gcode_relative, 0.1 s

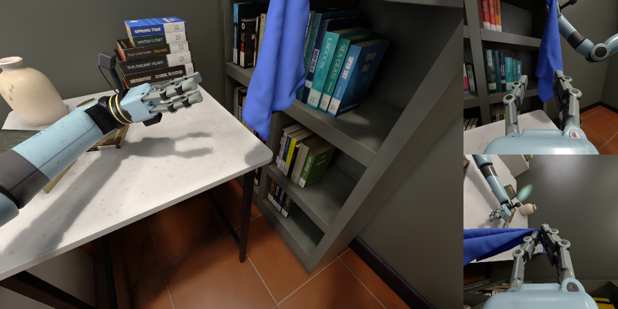R 539 32 1175, -10 97 -21, 32 23 92, 3. L 514 191 935, 30 -90 31, -95 -31 0, 50. Head 15 42. Camera 155 22 1100, 72 19 -67, 26 -97 0

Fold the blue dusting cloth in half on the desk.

T1 G91 G1 X0.0 Y0.0 Z0.0 A0.0 B0.0 C0.0 S0.0
